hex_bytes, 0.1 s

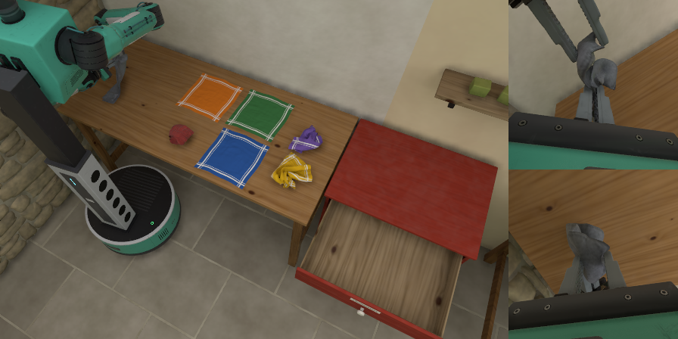R -785 1356 1585, -1 100 -1, 78 0 -62, 30. L -819 1412 1578, 60 11 79, 56 64 -52, 4. Base. Camera 2385, -3 85 52, 100 4 0

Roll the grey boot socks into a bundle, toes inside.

80F80A7C3800800800B53800800800800800800FFD800800800
